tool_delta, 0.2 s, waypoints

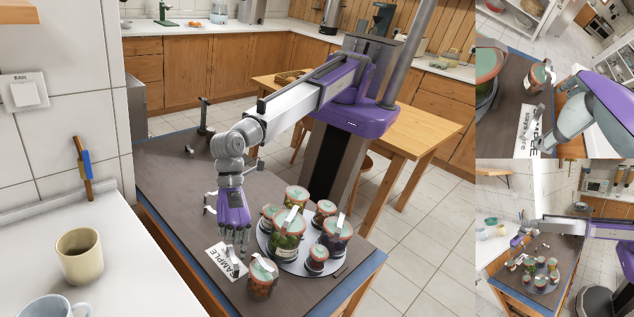R 61 560 509, 0 100 1, 26 0 -97, 57, tips 15 -5 123, 15 98 120, 6 36 86, -8 31 78, -18 32 70. Base. Camera 674, 6 54 84, 99 -11 0

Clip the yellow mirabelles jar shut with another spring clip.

R498500530500500500491t500512501i500490502m500499498r500499497l501500499
